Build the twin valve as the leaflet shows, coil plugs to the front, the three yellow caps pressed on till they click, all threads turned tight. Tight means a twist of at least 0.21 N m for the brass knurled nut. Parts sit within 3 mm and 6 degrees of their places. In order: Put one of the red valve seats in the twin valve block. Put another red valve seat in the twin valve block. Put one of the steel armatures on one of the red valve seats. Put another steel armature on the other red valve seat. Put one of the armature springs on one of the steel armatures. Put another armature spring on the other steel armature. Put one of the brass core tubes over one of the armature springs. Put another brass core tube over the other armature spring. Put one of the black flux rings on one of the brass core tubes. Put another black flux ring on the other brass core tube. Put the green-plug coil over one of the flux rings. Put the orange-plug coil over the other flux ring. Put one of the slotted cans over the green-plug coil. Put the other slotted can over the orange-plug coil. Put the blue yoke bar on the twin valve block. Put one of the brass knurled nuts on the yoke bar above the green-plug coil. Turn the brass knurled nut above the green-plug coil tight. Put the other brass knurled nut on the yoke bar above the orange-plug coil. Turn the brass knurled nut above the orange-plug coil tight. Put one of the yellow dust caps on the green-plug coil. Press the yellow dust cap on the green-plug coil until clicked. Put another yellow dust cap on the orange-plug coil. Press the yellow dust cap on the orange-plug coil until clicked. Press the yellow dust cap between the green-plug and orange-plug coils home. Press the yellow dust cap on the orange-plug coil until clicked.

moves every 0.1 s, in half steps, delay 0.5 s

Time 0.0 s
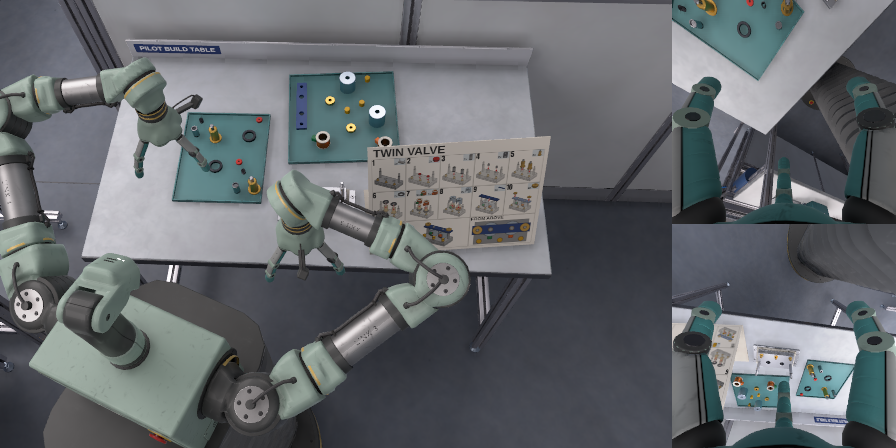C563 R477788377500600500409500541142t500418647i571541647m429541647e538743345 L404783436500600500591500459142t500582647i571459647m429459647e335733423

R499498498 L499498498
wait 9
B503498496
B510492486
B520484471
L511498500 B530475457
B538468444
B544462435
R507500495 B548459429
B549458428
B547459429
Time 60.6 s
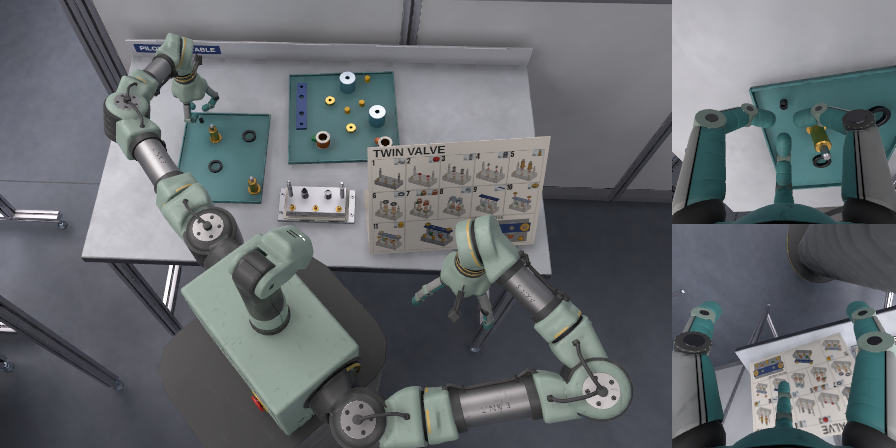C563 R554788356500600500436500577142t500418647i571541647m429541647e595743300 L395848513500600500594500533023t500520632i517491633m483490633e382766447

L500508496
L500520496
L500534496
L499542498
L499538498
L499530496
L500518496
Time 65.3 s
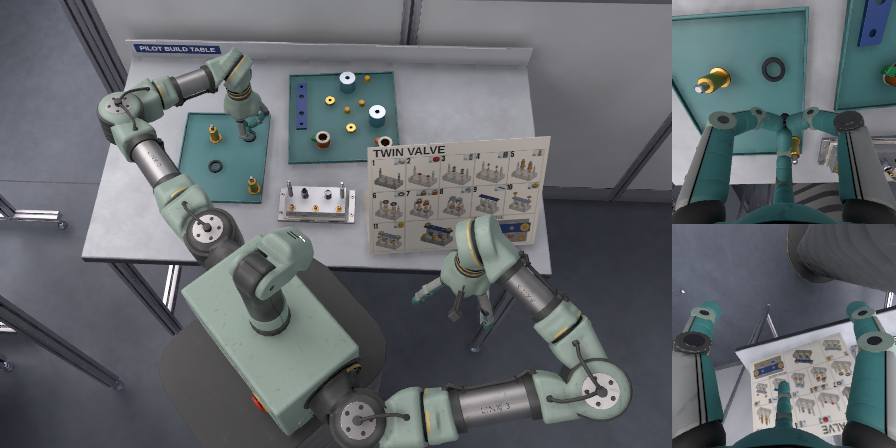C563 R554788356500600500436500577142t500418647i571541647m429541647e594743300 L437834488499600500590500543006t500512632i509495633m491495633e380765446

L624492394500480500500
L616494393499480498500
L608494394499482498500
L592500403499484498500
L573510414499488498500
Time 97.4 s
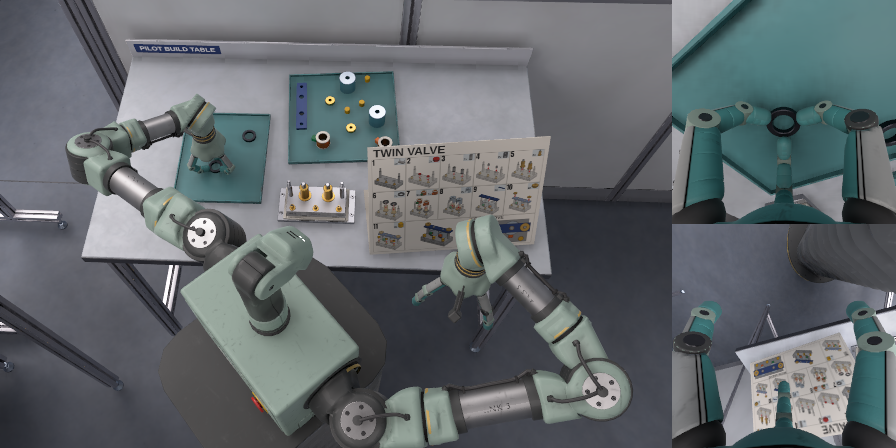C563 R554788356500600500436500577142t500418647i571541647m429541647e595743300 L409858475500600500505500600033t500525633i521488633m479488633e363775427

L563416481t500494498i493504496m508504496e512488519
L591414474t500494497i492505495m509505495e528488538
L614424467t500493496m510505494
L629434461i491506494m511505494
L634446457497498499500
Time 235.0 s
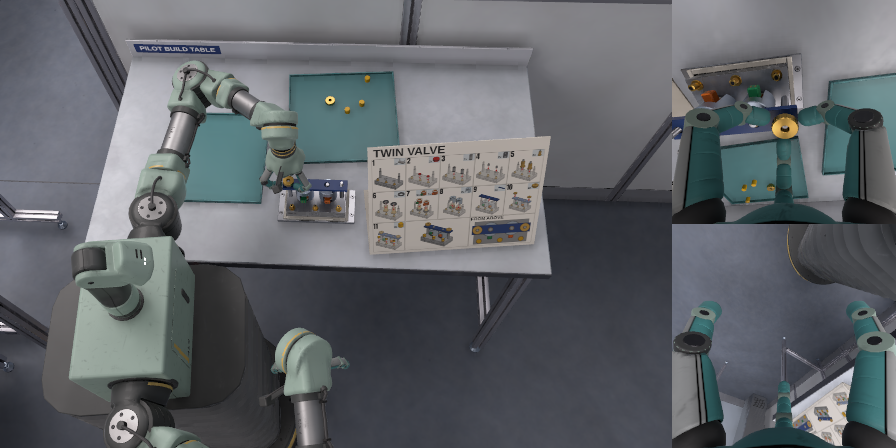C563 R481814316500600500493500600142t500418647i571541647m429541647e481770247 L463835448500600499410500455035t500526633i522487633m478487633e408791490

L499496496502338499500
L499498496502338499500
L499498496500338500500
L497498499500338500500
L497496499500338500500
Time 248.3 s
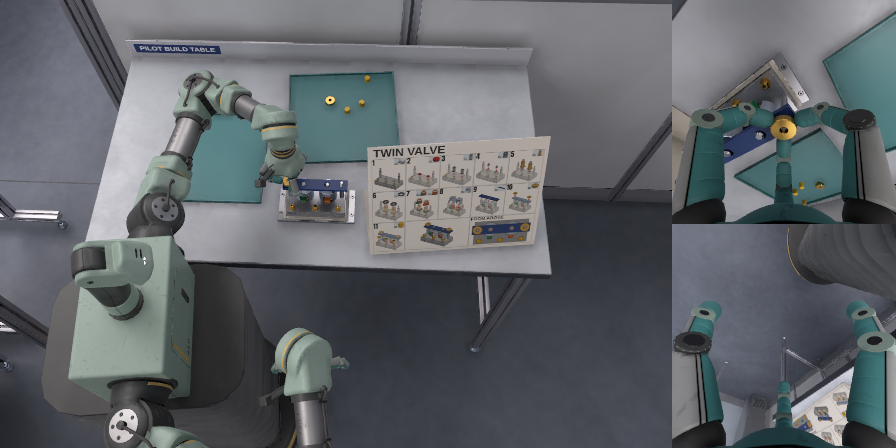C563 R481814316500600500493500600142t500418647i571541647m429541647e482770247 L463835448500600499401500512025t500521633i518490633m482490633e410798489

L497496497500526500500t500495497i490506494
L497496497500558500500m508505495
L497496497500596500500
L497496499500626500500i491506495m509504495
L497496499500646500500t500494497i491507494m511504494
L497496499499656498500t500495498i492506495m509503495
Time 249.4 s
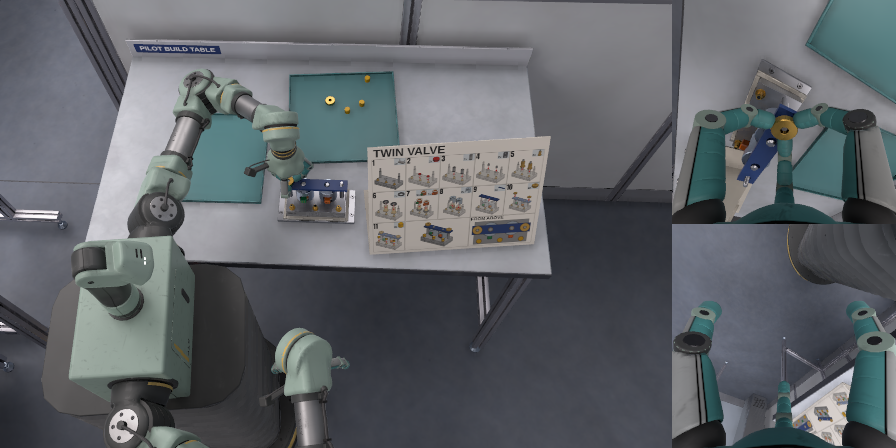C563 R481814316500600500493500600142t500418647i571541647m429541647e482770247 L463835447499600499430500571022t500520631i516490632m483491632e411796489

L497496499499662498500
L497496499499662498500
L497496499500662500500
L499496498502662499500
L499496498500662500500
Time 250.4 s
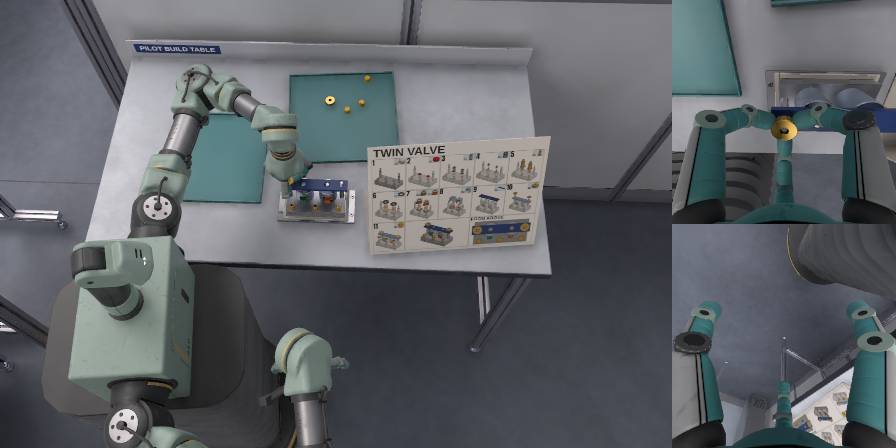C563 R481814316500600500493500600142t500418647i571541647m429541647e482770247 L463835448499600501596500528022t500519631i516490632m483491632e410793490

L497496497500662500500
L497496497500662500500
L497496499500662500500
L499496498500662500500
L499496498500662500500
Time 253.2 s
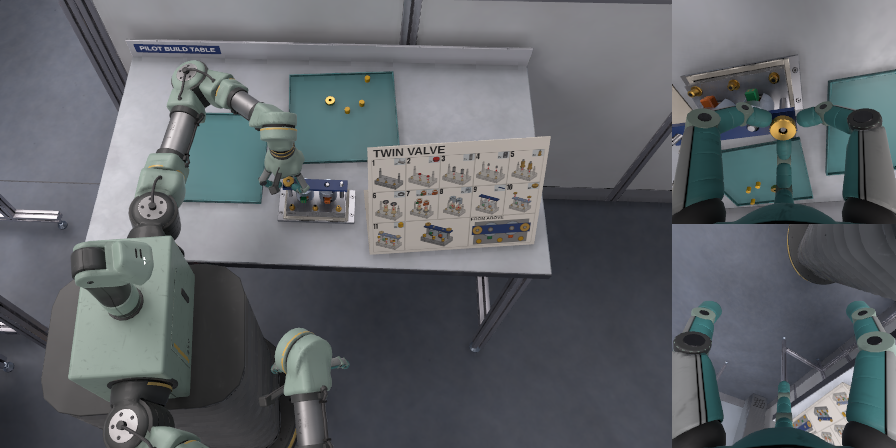C563 R481814316500600500493500600142t500418647i571541647m429541647e482770247 L462835448500600499405500469033t500524631i521488632m479488632e408791490

L499498498500404500500
L497498499500374500500
L497496497500354500500
L497496497500344500500
L499496496502340499500
L499498496502340499500
L499498498502340499500e509502501
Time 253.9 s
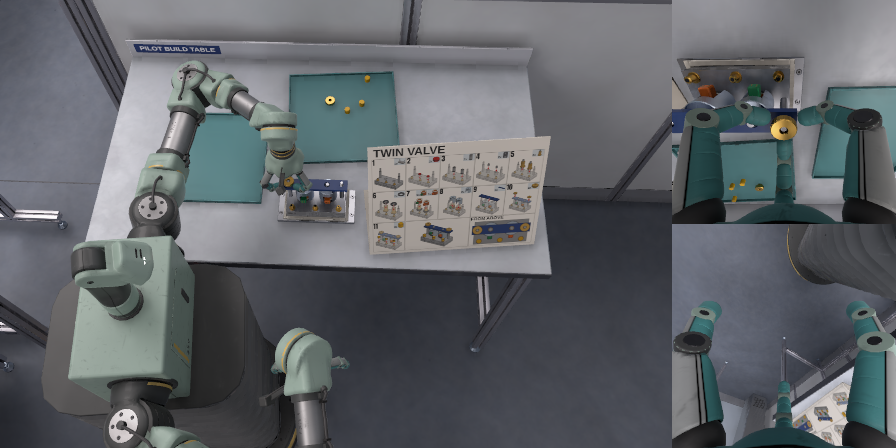C563 R481814316500600500493500600142t500418647i571541647m429541647e482770247 L463835448500600499418500442034t500525632i522488633m478488632e408791490

L497498499500340500500
L497496499500340500500
L497496499500338500500
L499498496500338500500
L499498496500338500500
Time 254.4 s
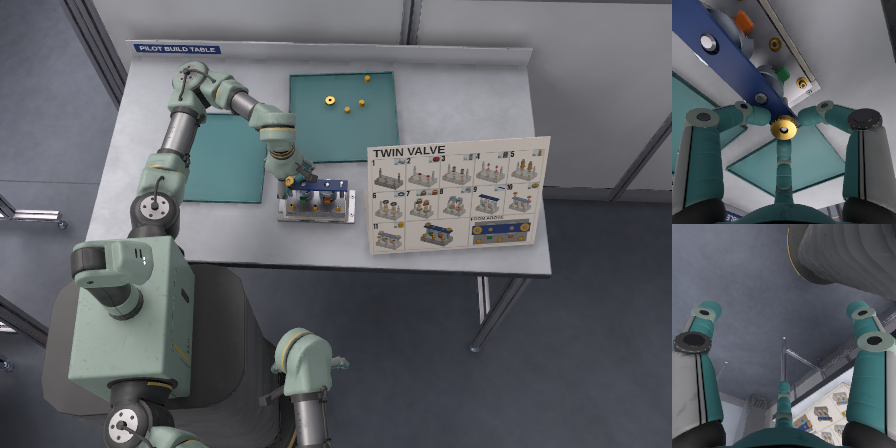C563 R481814316500600500493500600142t500418647i571541647m429541647e482770247 L463835448501600500503500400034t500525632i522488633m478488632e409792490

L499498496502338499500
L497496499500338500500
L497498499500340500500
L497498499500340500500
L499498498500340500500e510504498
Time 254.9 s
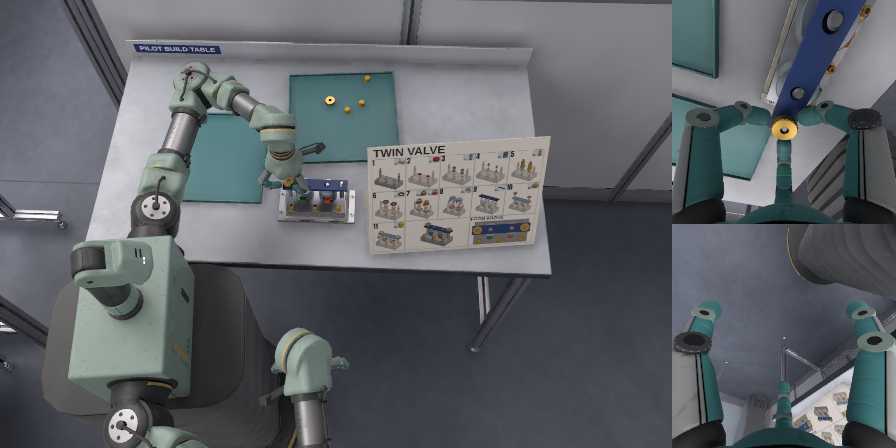C563 R481814316500600500493500600142t500418647i571541647m429541647e482770247 L463835448500600501582500443034t500525632i522488633m478488632e409792490

L499496498500338500500
L499496498500338500500
L497496497500338500500
L497498497500338500500
L497498497501340502500
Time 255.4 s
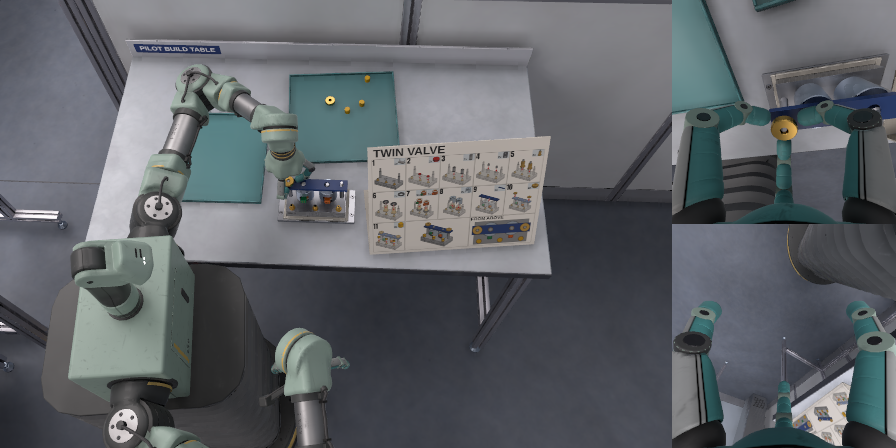C563 R481814316500600500493500600142t500418647i571541647m429541647e482770247 L463835448499600501586500550034t500525632i522488633m478488632e410794490

L497498499501340502500
L499498498500340500500
L499498498500338500500
L497498499500342500500
L497496499500358500500
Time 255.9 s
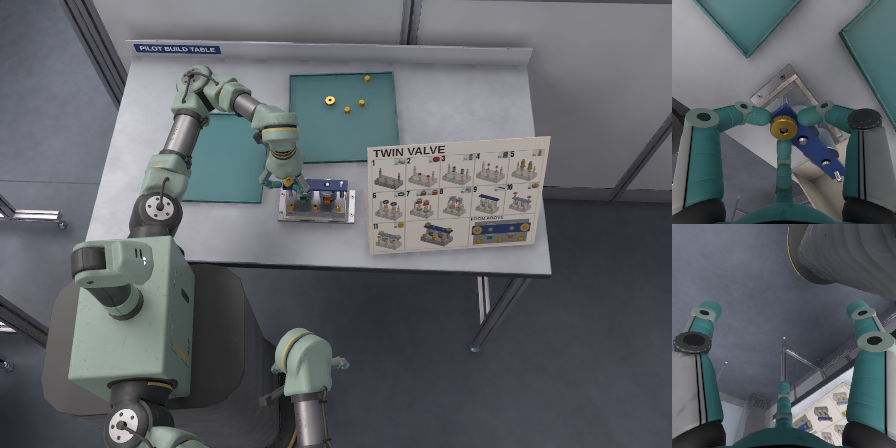C563 R481814316500600500493500600142t500418647i571541647m429541647e482770247 L463835448499600500501500600034t500525632i522488633m478488632e410795490

L497496499500384500500
L497496497500422500500
L497498497
hold
hold
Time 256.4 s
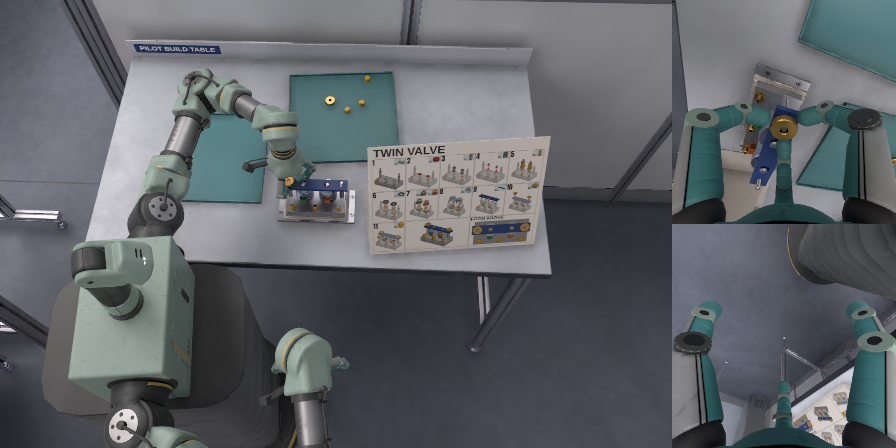C563 R481814316500600500493500600142t500418647i571541647m429541647e482770247 L463835448499600499415500552034t500525632i522488633m478488632e410797489

hold
hold
Lt500496500i496502500m504502500
Lt500495500
Lt500495500i495502500m504502500
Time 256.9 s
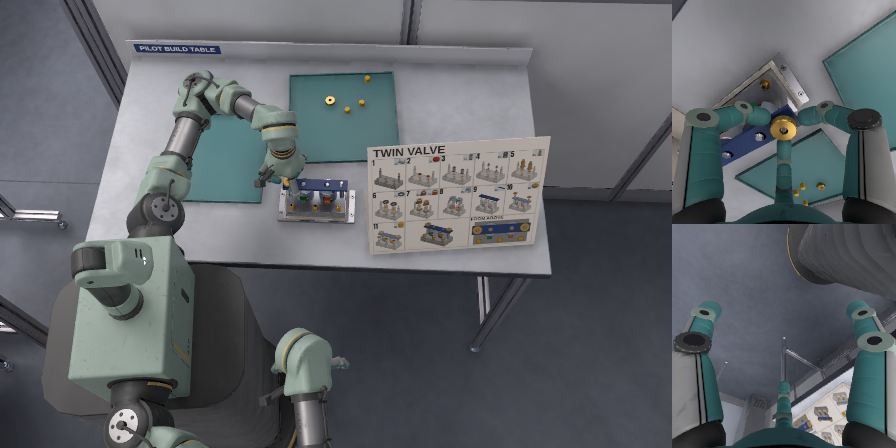C563 R481814316500600500493500600142t500418647i571541647m429541647e482770247 L463835448500600499401500512034t500525632i522488633m478488632e410798489

Lt500497500i495502500m504503500
Lt500502500i499500500m502501500
Lt500498498i495503496m505503497
Lt500494495i490506492m510506492
Lt500490494i486508489m514508489
L497496499500504500500t500491495i486508491m513507491
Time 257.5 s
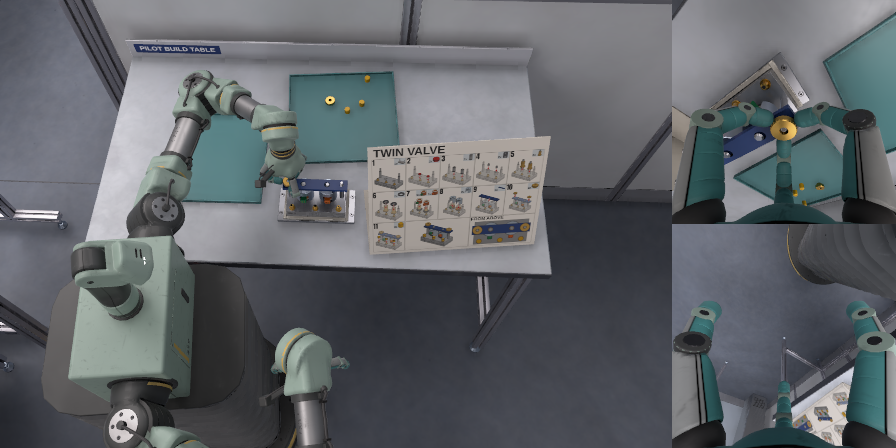C563 R481814316500600500493500600142t500418647i571541647m429541647e482770247 L463835448500600499401500512025t500520633i518490633m482490633e410798489

L497494497500526500500i487507492
L497494499500556500500
L497496499500596500500
L497496499499626498500
L497496499499646498500
L497496499499656498500
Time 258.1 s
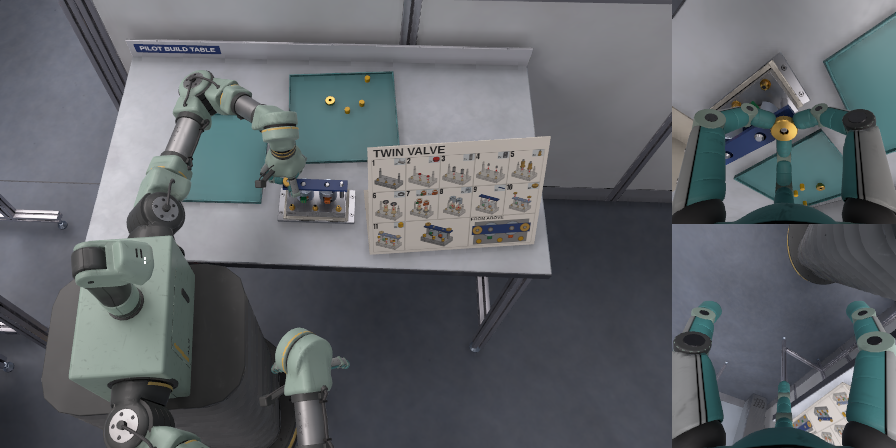C563 R481814316500600500493500600142t500418647i571541647m429541647e482770247 L463836448500600499401500513022t500519631i517491631m484491631e410798489

L497496499502660499500
L497496499502662499500
L497496499502662499500
L499496498500662500500
L499496498500662500500
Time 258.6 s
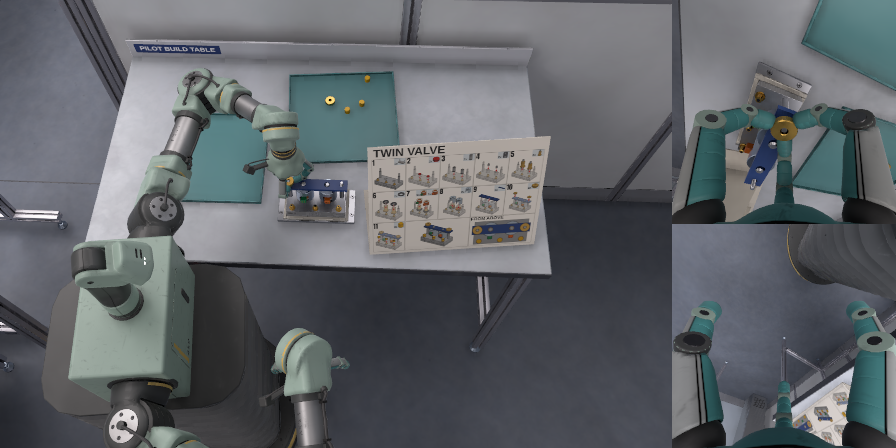C563 R481814316500600500493500600142t500418647i571541647m429541647e482770247 L463836447499600499437500578022t500519631i516490632m483491631e410796490

L499496498500662500500
L499496498500662500500
L499496498500662500500
L499496498500660500500
L499496498500660500500
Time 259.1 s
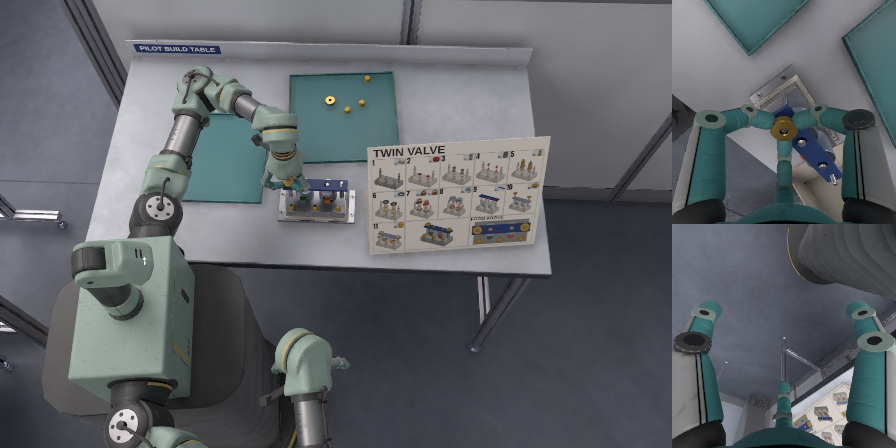C563 R481814316500600500493500600142t500418647i571541647m429541647e482770247 L463836448499600500525500597022t500519631i516490632m483491631e410795490

L499496498500660500500i488509491m513505492
L499496498500662500500
L499496498500662500500
L497496497500662500500
L497496497500662500500
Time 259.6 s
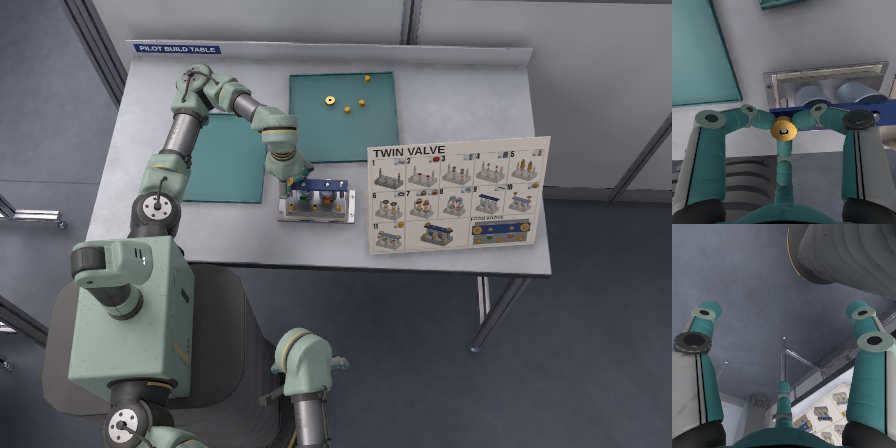C563 R481814316500600500493500600142t500418647i571541647m429541647e482770247 L463836448499600501596500528022t500519631i516490632m483491631e410793490

L497496497500662500500
L499496496500662500500
L499496496500662500500
L499496498500662500500
L497496499500662500500
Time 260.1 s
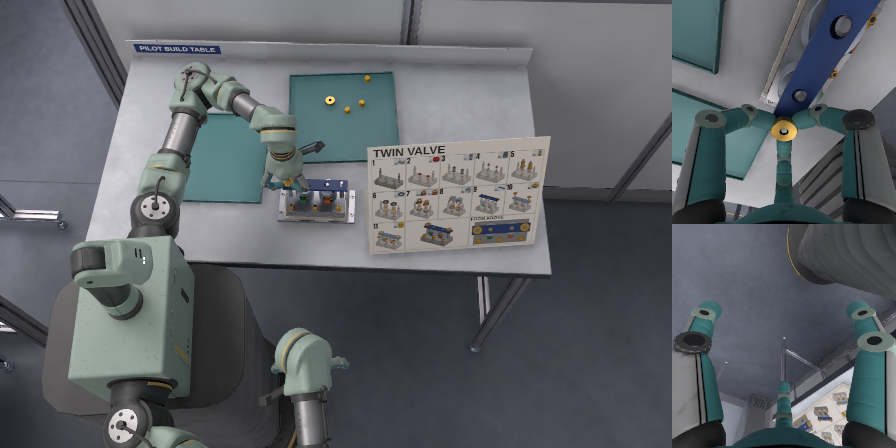C563 R481814316500600500493500600142t500418647i571541647m429541647e482770247 L463836448501600501566500425022t500519631i516490632m484491631e409792490

L497496499500662500500
L497496499500658500500
L497496499500640500500
L497496499500616500500
L497496499500578500500
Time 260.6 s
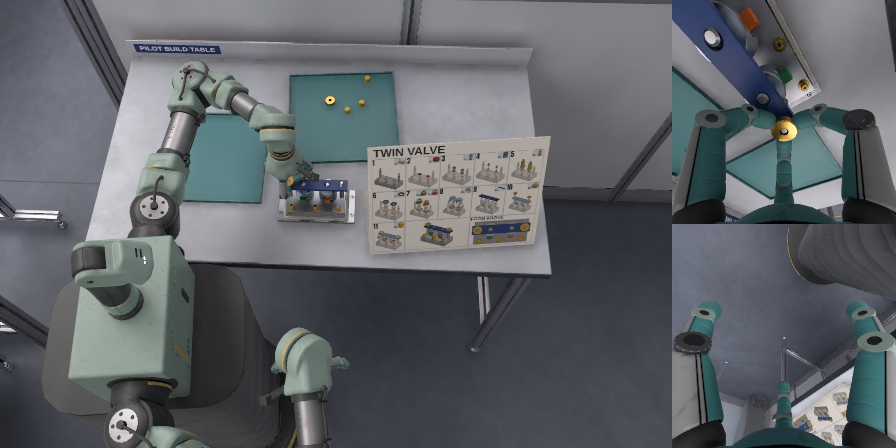C563 R481814316500600500493500600142t500418647i571541647m429541647e482770247 L463836448501600500479500402022t500519631i516490632m484491631e408791490

hold
hold
hold
hold
hold
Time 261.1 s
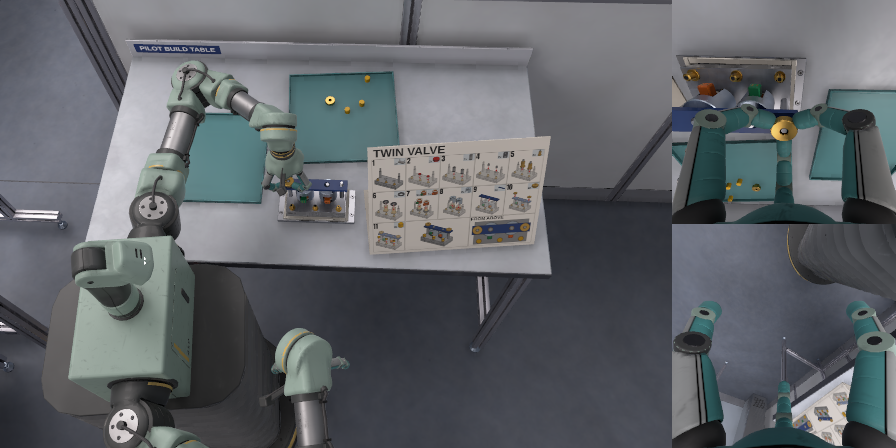C563 R481814316500600500493500600142t500418647i571541647m429541647e482770247 L463836448501600499408500462022t500519631i516491632m484491631e408791490

Lt500494497i490506494m510504495
Lt500498499i496502498m504501498
Lt500501500i501500500m499500500
Lt500502500i502499500m498499500
Lt500503500i502499500m498498500
L499496496t500504500i502499500m497498500
Lt500502499i502499499
L499496496
Lt500501500i502499500
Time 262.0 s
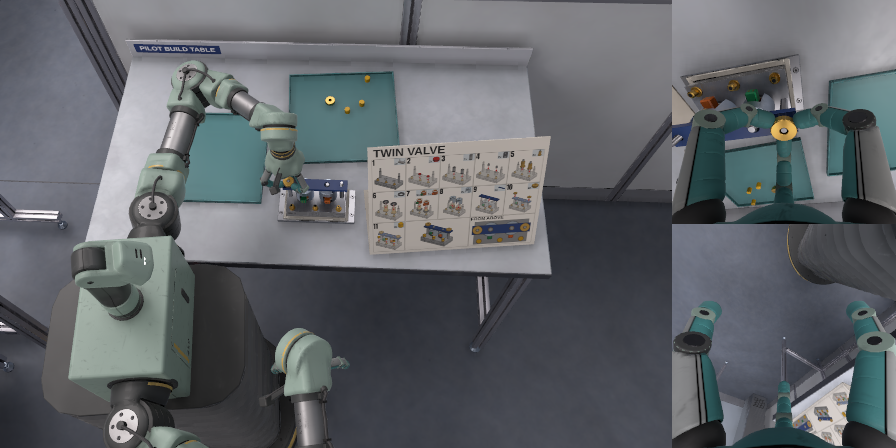C563 R481814316500600500493500600142t500418647i571541647m429541647e482770247 L463836448500600499405500469024t500520631i517490632m483490632e408791490

Lt500501501m499499500
Lt500501502
Lt500501501
L497498499500496500500
L497498499500476500500
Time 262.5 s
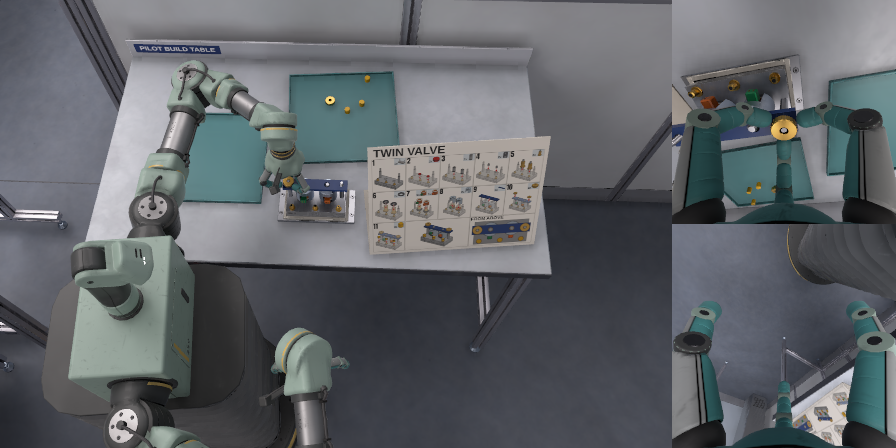C563 R481814316500600500493500600142t500418647i571541647m429541647e482770247 L463836448500600499405500469033t500525632i521487632m479488632e408791490

L497498499500448500500
L499496498500412500500
L499496496500384500500
L499496496500364500500
L497498497500356500500
L497498499500352500500
L497498499500352500500
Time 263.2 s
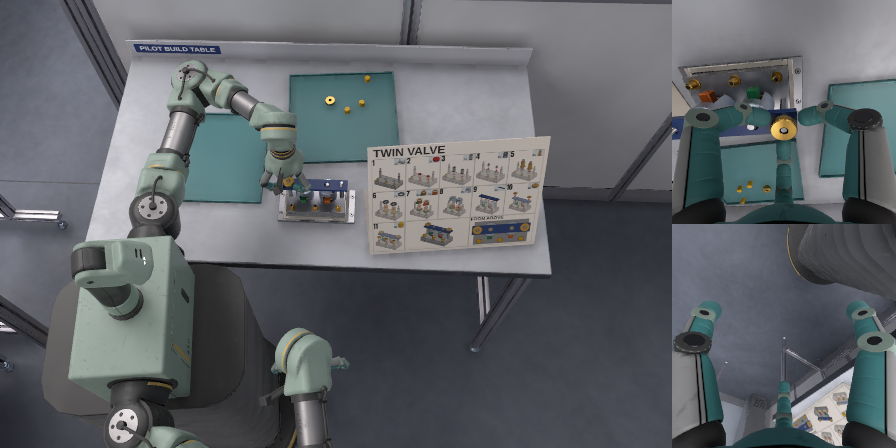C563 R481814316500600500493500600142t500418647i571541647m429541647e482770247 L463836448500600499410500457034t500525632i521487632m479487632e408791490

L497496499502352499500e508500499
L499498496500352500500
L499496496500352500500
L499498496500352500500
L497498499500352500500
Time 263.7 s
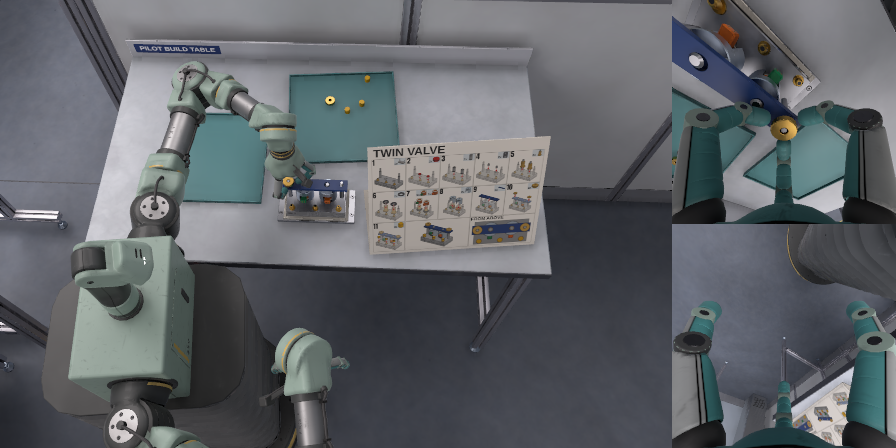C563 R481814316500600500493500600142t500418647i571541647m429541647e482770247 L463836448501600499484500401034t500525632i521487632m479487632e408792490

L497498499500352500500
L497498499500350500500
L499496498500350500500
L499496496501350502500
L499496498501352502500
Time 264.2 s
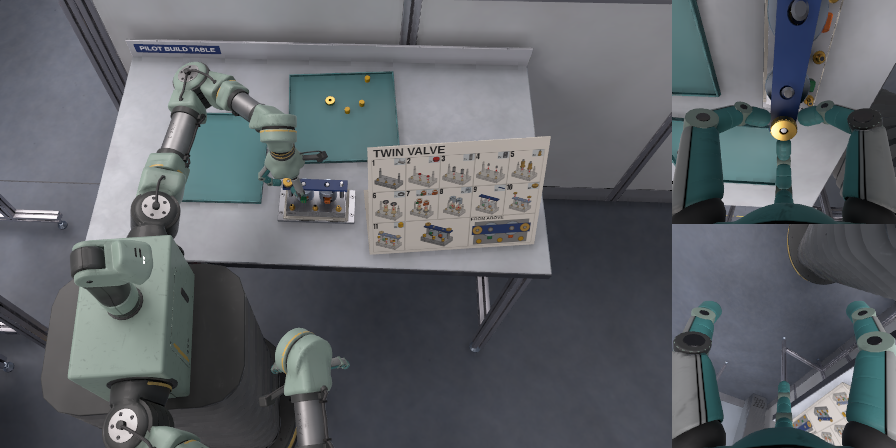C563 R481814316500600500493500600142t500418647i571541647m429541647e482769247 L463836448501600501571500429034t500525632i521487632m479487632e409792490

L497498499501352502500
L497498499500352500500e506504500
L497498497500352500500
L497498497500354500500
L499496498500370500500
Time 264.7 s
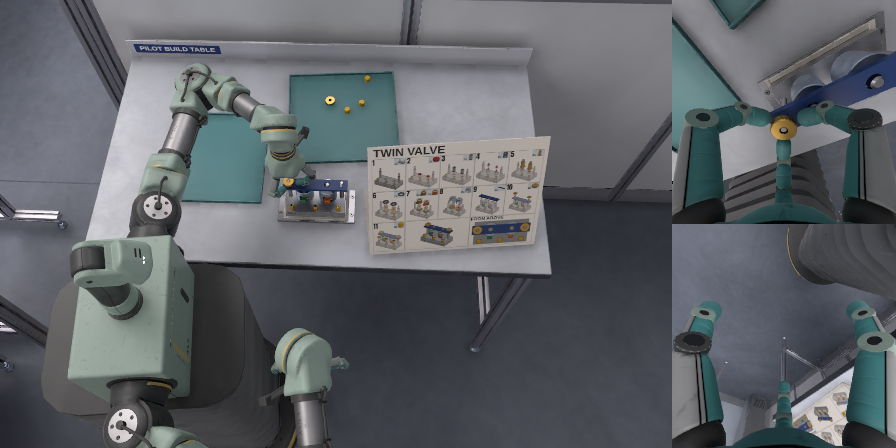C563 R481814316500600500493500600142t500418647i571541647m429541647e482769247 L463835448500600501600500508034t500525632i521487632m478487632e409793490

L499498498500392500500
L499498498502428499500
hold
hold
hold
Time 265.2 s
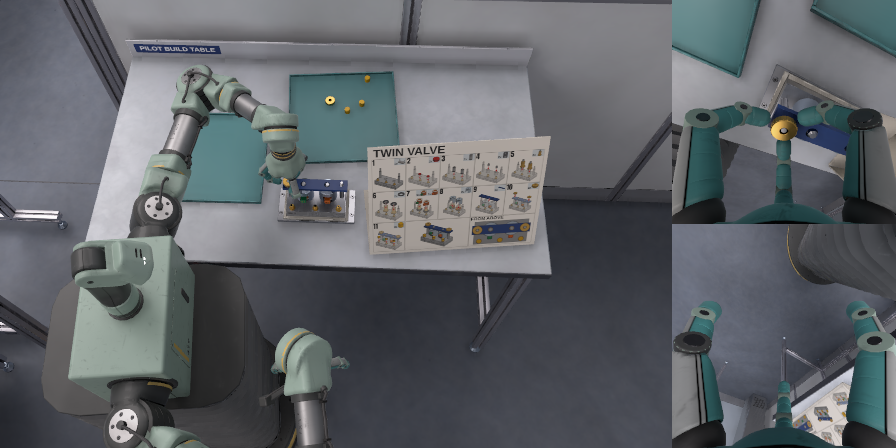C563 R481814316500600500493500600142t500418647i571541647m429541647e482770247 L463836448499600500545501589034t500525632i521487632m479487632e410794490

hold
hold
Lt500496501i497502501m503502501
Lt500495501i496502501
Lt500495500i496502500m504503500
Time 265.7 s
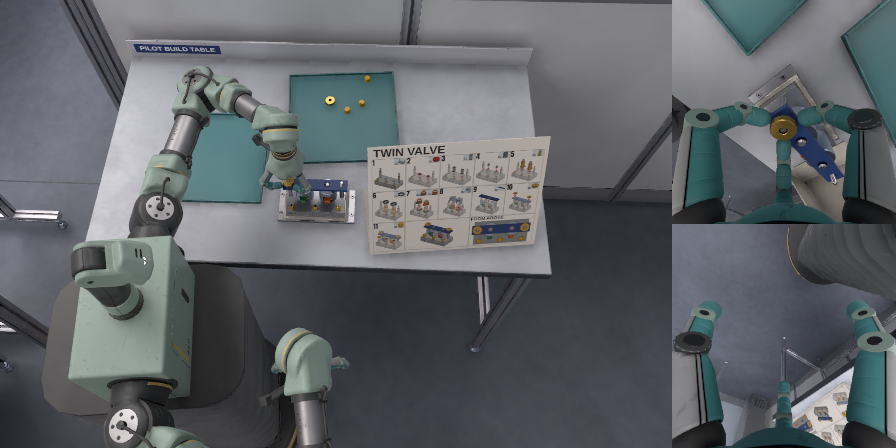C563 R481814316500600500493500600142t500418647i571541647m429541647e482770247 L463836448499600500515500599034t500525632i521487632m479487632e410795490

Lt500496500i495503500m504503500
Lt500501500i500501500m505503500
Lt500499498i496503497m504502497
Lt500492494i488507491m512507491
L497498499t500486491i481511485m518510485
L497496499500504500500t500490494i485508489m514508490
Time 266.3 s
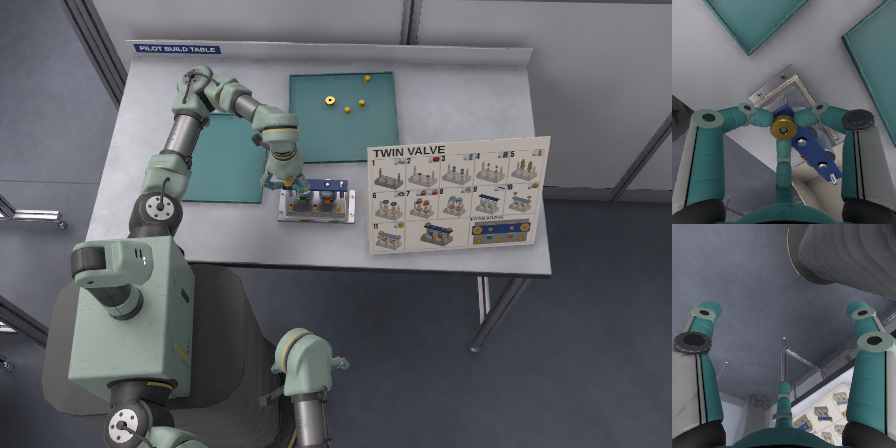C563 R481814316500600500493500600142t500418647i571541647m429541647e482770247 L463836448499600500515500599025t500521633i518490633m482490633e410795490

L497494499500524500500i485508491
L497494499500550500500
L497494499500584500500t500490494i485509489m514508490
L499496498500610500500t500491495i487509490m514507491
L499496498500628500500t500490494i486510489m515507490
L499496498500636500500t500489493i484511487m517508488
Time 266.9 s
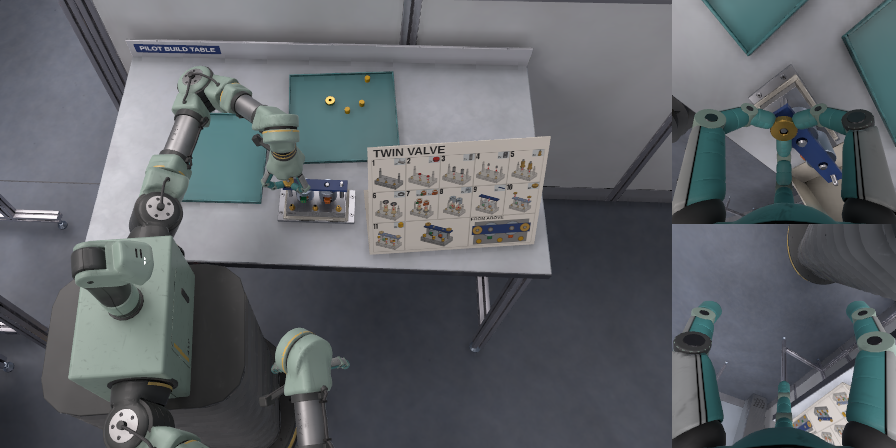C563 R481814316500600500493500600142t500418647i571541647m429541647e482770247 L463836448499600500517500598022t500519631i516490632m484491631e410795490

L499496496500640500500t500491494i487509490m514506490
L499496496500640500500t500491495
L499496496500642500500t500490494i485511489m516508489
L499496496500642500500i485511488
L497496497500642500500t500489493i484511487m517508488
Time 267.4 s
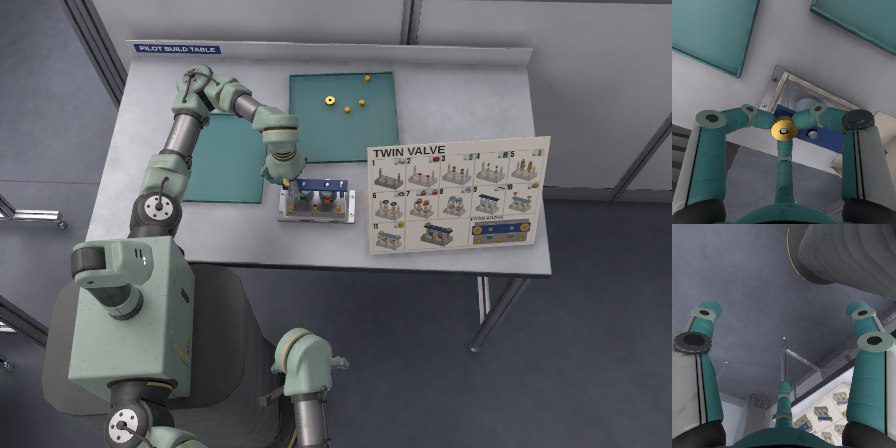C563 R481814316500600500493500600142t500418647i571541647m429541647e482770247 L463836448499600501567500574021t500519631i516490632m483492631e410794490

L497496497500642500500t500488493i483511486m518509487
L497496497500642500500t500487491i481513484m520510485
L497496497500642500500
L497496497500642500500
L497494497500638500500t500487492
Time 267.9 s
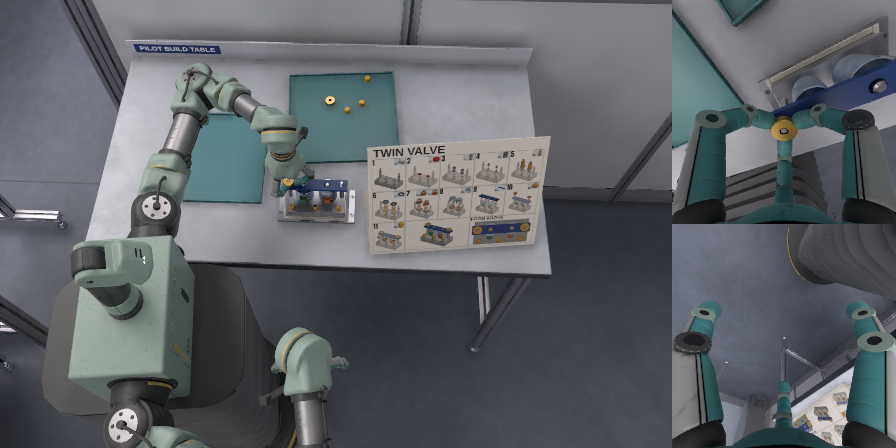C563 R481814316500600500493500600142t500418647i571541647m429541647e482770247 L463836448500600501599500484021t500519631i516490632m484492631e410793490

L497496497500620500500
L497496497500602500500
L497496497500584500500
L497494497500576500500
L497494497500572500500
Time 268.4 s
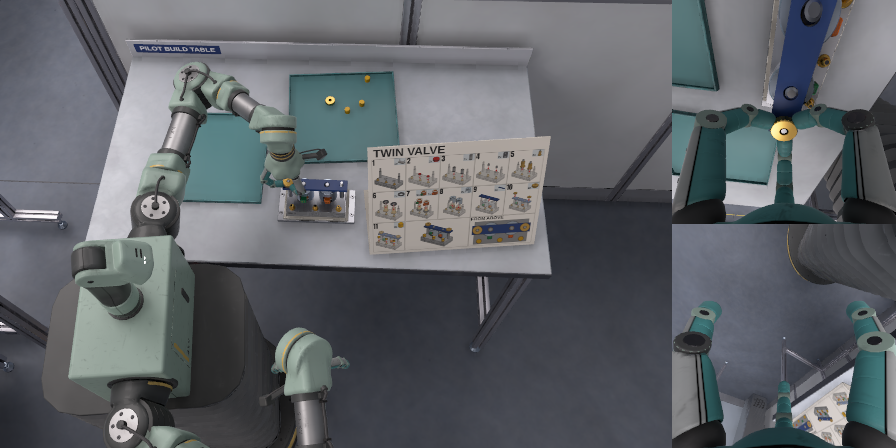C563 R481814316500600500493500600142t500418647i571541647m429541647e482770247 L463836448501600501556500417021t500519631i516490631m484492631e409792490

L497494497500572500500i483515485m521507485
L497496497500572500500
L497496497500568500500
L497496497500550500500i484516484m521506485
hold
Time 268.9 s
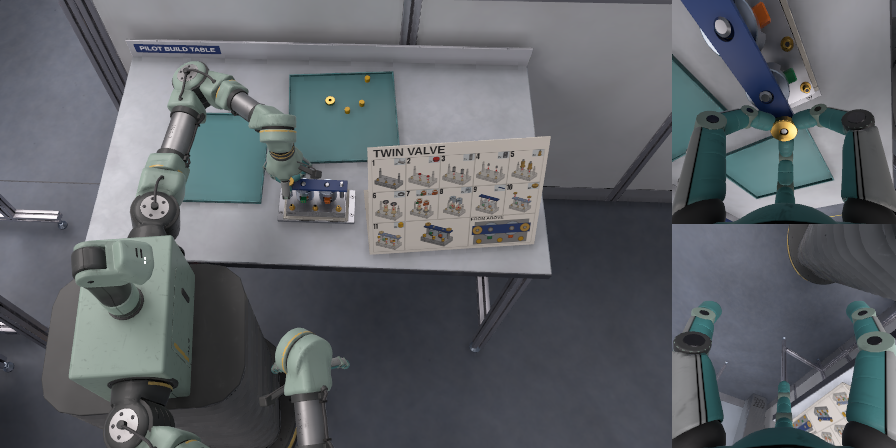C563 R481814316500600500493500600142t500418647i571541647m429541647e481770247 L463836448501600500492500400021t500519631i515489631m483493631e408791490

L497494497500514500500i486519485m522504486
hold
Li486520484m522502486
hold
L499496496502504499500
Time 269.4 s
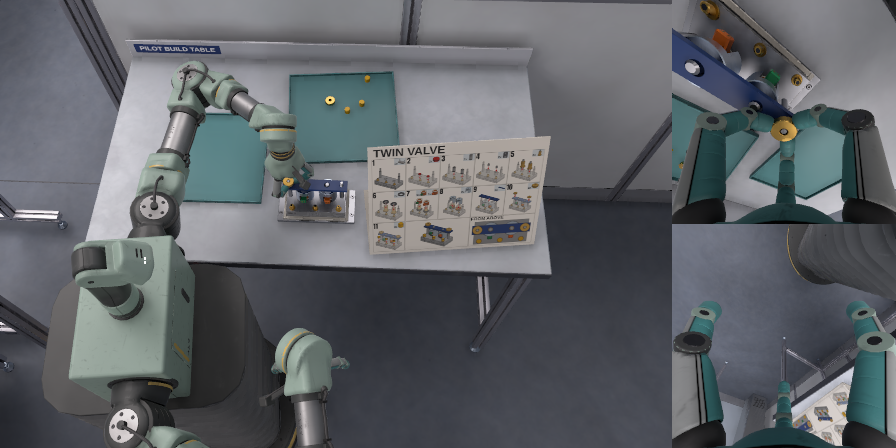C563 R481814316500600500493500600142t500418647i571541647m429541647e481770247 L463836448501600499456500410021t500519631i513487631m483495631e408791490

L499496496502514499500i486521484m521501487
L499496496502530499500
L500494496500548500500i486522483m521500487
L500494496500562500500
L500496494500562500500
L500496494500556500500t500486491i487523483m520500488
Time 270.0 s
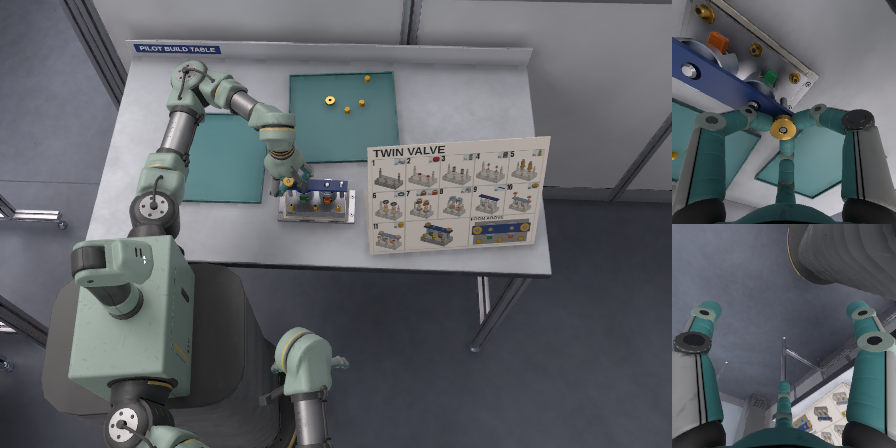C563 R481814316500600500493500600142t500418647i571541647m429541647e481770247 L462836448501600499454499411020t500519631i514487632m484495631e407791490

L500496494502548499500
L498496494502542499500i487524483m521499488
L498496494502532499500
hold
Lt500486491i488525482m516505489
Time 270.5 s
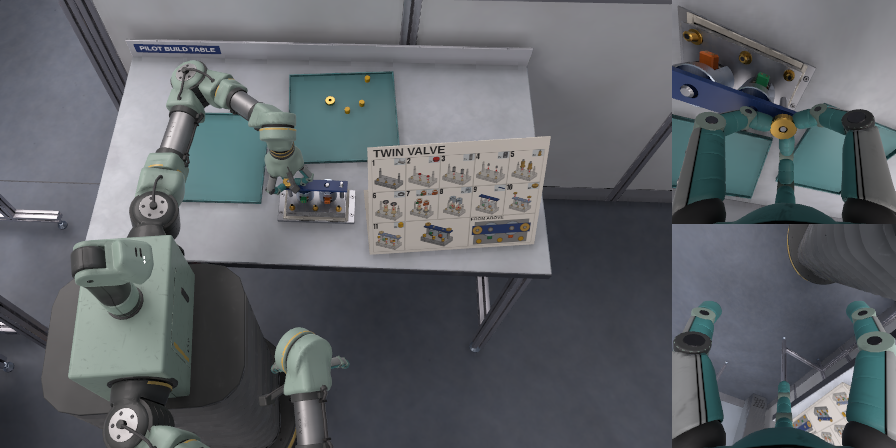C563 R481814316500600500493500600142t500418647i571541647m429541647e481770247 L462836448501600499432500427020t500519631i514487632m485495630e407791490

hold
Lt500485490m510509491
L493496494500502500500i490524483m508510493
Lt500488493i490518487m506507495
Lt500496498i496506497m503503499
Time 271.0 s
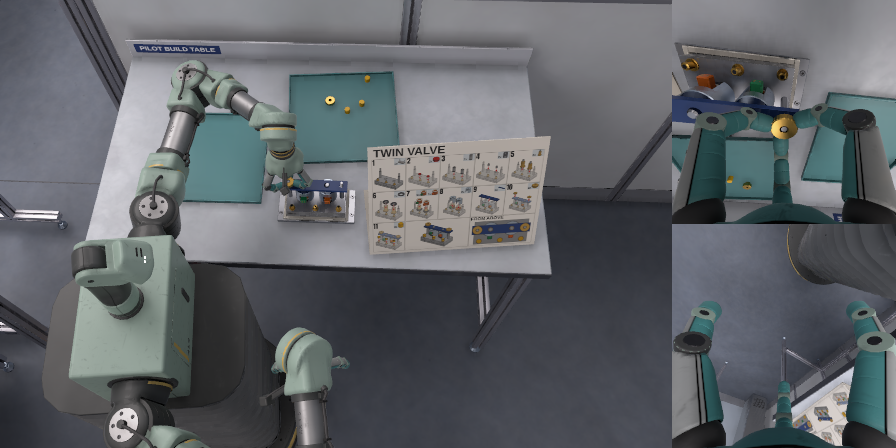C563 R481814316500600500493500600142t500418647i571541647m429541647e481770247 L463836448501600499416500446020t500520632i513487631m489488630e408791490

Lt500501500i501500500m500499500
Lt500502500i502500500m499499500
Lt500503500i503500500m498499499
Lt500504500i504500499m497499499
Lt500502500i506500500m491499501
Li507501500m488503502
